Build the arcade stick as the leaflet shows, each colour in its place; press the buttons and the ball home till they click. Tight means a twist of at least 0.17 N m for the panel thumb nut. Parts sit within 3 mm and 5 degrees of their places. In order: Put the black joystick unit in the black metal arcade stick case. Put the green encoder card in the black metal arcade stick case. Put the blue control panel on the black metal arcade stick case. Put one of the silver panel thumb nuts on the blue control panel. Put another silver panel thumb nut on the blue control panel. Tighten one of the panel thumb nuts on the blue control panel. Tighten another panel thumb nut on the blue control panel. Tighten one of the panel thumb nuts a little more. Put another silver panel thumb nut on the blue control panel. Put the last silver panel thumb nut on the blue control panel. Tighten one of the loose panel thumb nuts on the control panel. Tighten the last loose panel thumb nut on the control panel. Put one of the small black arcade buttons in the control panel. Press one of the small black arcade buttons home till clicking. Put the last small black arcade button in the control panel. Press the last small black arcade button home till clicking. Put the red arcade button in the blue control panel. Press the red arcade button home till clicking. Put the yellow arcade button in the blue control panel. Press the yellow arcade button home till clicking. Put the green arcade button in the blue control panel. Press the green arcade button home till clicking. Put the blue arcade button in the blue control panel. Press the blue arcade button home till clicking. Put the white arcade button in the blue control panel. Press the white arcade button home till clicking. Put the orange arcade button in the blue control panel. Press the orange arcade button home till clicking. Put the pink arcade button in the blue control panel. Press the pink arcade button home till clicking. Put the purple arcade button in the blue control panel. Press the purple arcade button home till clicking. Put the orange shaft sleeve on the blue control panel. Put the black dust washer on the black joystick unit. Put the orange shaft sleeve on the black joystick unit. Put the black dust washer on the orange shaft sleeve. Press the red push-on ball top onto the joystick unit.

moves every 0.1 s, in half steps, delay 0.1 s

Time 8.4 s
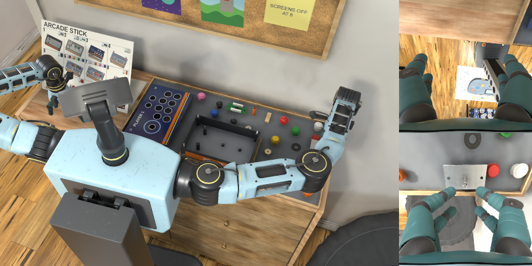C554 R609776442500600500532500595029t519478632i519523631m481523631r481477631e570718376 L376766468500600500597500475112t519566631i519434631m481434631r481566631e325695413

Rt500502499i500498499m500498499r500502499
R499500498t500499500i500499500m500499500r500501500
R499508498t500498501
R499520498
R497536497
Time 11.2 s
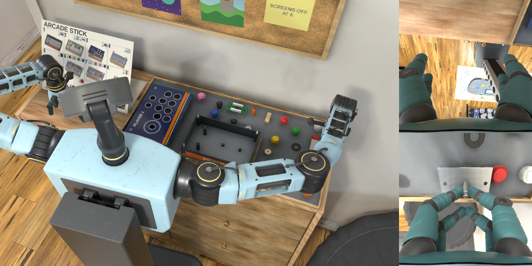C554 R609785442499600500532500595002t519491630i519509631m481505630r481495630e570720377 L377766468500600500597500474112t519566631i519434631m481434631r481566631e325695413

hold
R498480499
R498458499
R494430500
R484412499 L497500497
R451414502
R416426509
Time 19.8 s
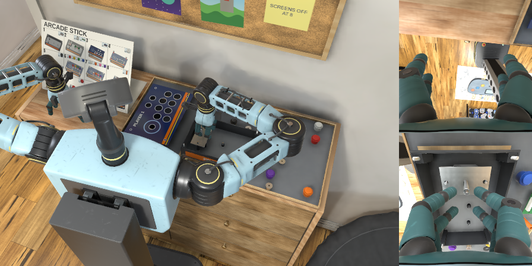C554 R502779457500600503534497594025t519479631i519521631m481521631r481479631e559719405 L376766468500600500597500475112t519566631i519434631m481434631r481566631e325695413

R523428528t500488500i500512500m500512500r500488500
R544450557
R565486584498500499500e486490519
R577514600
R585532608498500499500
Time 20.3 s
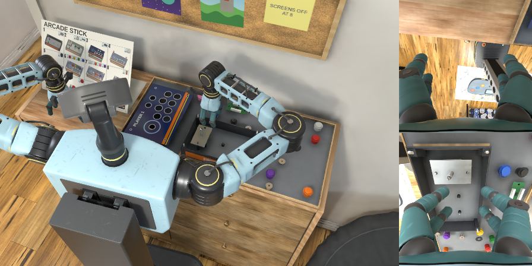C554 R508769466500600503534498594048t519467631i519532631m481532631r481468631e559715406 L376766468500600500597500475112t519566631i519434631m481434631r481566631e325695413

R588538611
R588542611
R588544611501500498500
R587548609501500498500
R580552603
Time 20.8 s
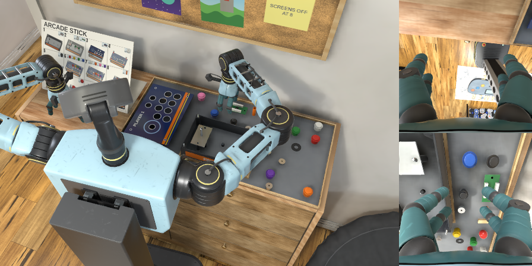C554 R524776488499600500534500594049t519467631i519533631m481533631r481467631e552718414 L376766468500600500597500474112t519566631i519434631m481434631r481566631e325695413

R561556576
R538556547
R519542520503500497500
hold
R504510499
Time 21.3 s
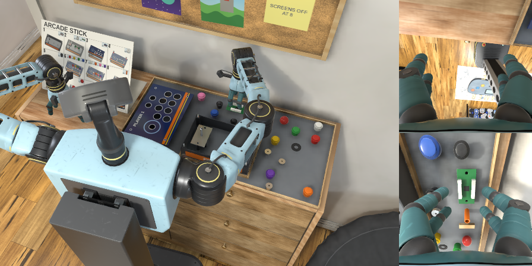C554 R533786500500600500534500594049t519467631i519533631m481533631r481467631e541723424 L376766468500600500597500475112t519566631i519434631m481434631r481566631e325695412

hold
hold
hold
R501512498e492500506
R500526500
R500544500
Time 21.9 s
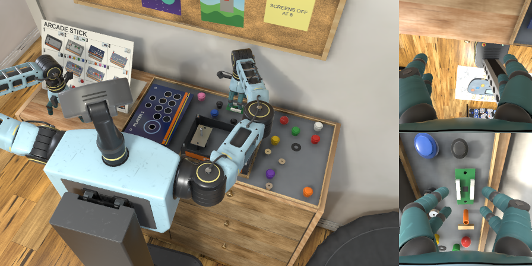C554 R534787500500600500534499594049t519467631i519533631m481533631r481467631e540724424 L376766468500600500597500475112t519566631i519434631m481434631r481566631e325695413

R501556498
R499552498
R501542496
R501524496500500500500
hold
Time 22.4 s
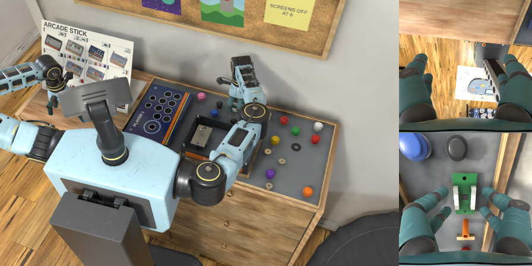C554 R534796501500600500535500594049t519467631i519533631m481533631r481467631e538727425 L376766468500600500597500474112t519566631i519434631m481434631r481566631e325695413

hold
Rt500506500i500494500m500494500r500506500
Rt500504499i500495499m500495499r500505499
Rt500514497i500479495m500479495r500521495
Rt500505500i500495500m500495500r500505500
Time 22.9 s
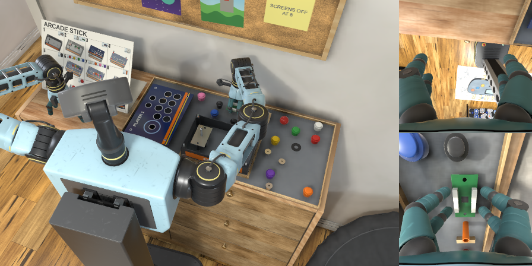C554 R534798501500600500534500594042t519471631i519529631m481529631r481471631e537728425 L376766468500600500597500475112t519566631i519434631m481434631r481566631e325695413

Rt500501501i500501501m500502501r500499501
Rt500510498i500484496m500484496r500516496
R501500496t500522491i500467485m500466485r500534485
Rt500527488i500460478m500459478r500540479
Rt500523490i500464481m500463481r500536482
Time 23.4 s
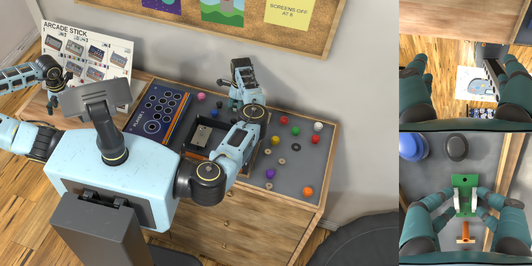C554 R534798501500600500535500594030t519477630i519523631m481524631r481477630e537728425 L376766468500600500597500475112t519566631i519434631m481434631r481566631e325695413

Rt500521492i500467484m500466484r500533484
Rt500519493i500468485m500468485r500531486
Rt500518493i500469486m500469486r500530486
Ri500470487r500529487
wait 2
R501482496
R501460496
R499432496
R498412487
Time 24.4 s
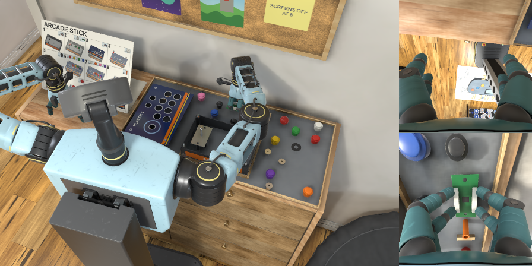C554 R534795501500600500535500594030t519477630i519523631m481524631r481477630e538727425 L376766468500600500597500475112t519566631i519434631m481434631r481566631e325695413

R493412458e554456466
R489424424e577460443
R485448387e595468418
R482464363e595478403
R479478352e586488398
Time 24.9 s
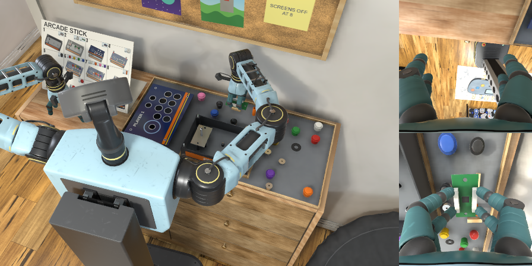C554 R532780490501600501534498594030t519477630i519523631m481524631r481477630e549720417 L376766468500600500597500475112t519566631i519434631m481434631r481566631e325695412

R476482347e577490393
R476484347497500503500e564492396
R476490349
R478522369
R483554395
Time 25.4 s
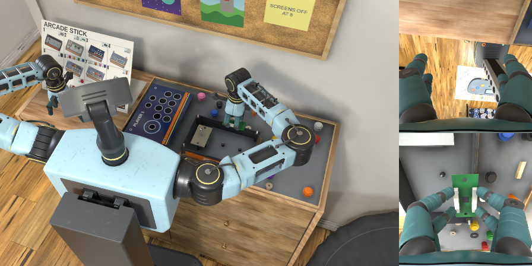C554 R528777462501600502534498594030t519477630i519523631m481524631r481477630e564718397 L376766468500600500597500475112t519566631i519434631m481434631r481566631e325695413

R489574432
R494572463
R498550485
hold
R499510496t500518494i500469486
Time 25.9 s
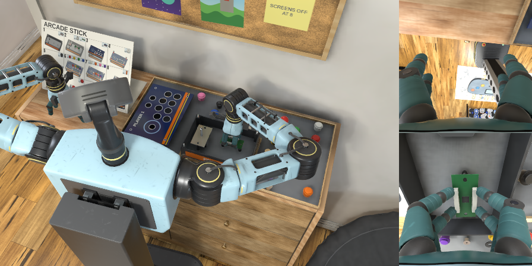C554 R526789452500600500534500594030t519477630i519523631m481524631r481477630e567721388 L376766468500600500597500475112t519566631i519434631m481434631r481566631e325695413

hold
hold
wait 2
R501500498502502501500
R499502496
R499506496502502499500
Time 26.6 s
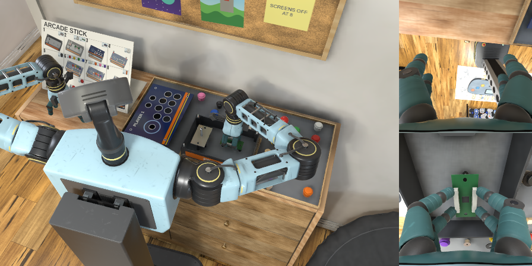C554 R526790452500600500535500594030t519477630i519523630m481524631r481477630e567722388 L376766468500600500597500474112t519566631i519434631m481434631r481566631e325695413

R499510496
R501514498
R501516498
R501516498
R501516498
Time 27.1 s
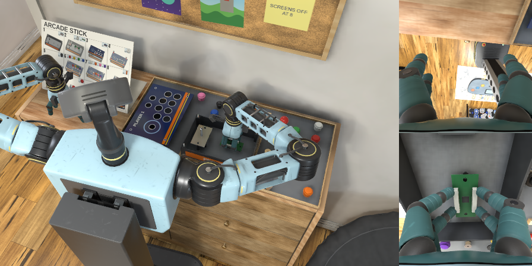C554 R526792452500600501535499594030t519477630i519523630m481524631r481477630e567723388 L376766468500600500597500474112t519566631i519434631m481434631r481566631e325695413

R501514498
R501514498
R501514498
R501514496
R499510496
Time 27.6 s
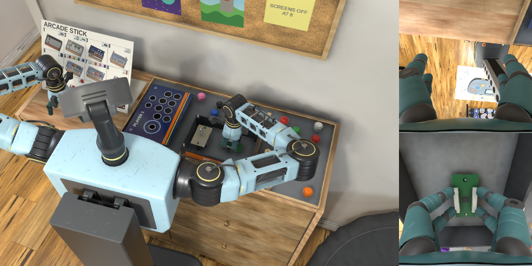C554 R526795452500600501535499594030t519477630i519523630m481524631r481477630e567724388 L376766468500600500597500474112t519566631i519434631m481434631r481566631e325695413

hold
hold
hold
R501502498t500513496i500476490m500476490r500523491
Rt500504499i500492498m500491498r500508498
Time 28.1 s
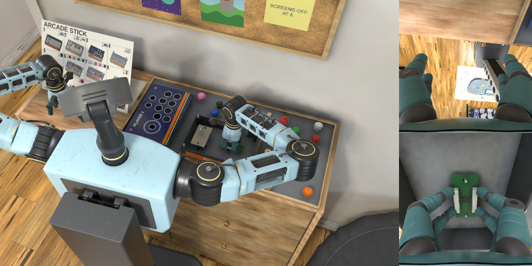C554 R526796452501600501536499593030t519477630i519523631m481524631r481477630e567724388 L376766468500600500597500475112t519566631i519434631m481434631r481566631e325695413

Rt500499500i500501500m500501500r500499500
Rt500497500i500503500m500503500r500497500
Rt500497500i500503500m500503500r500497500
R501500498m500502500
Rr500498500
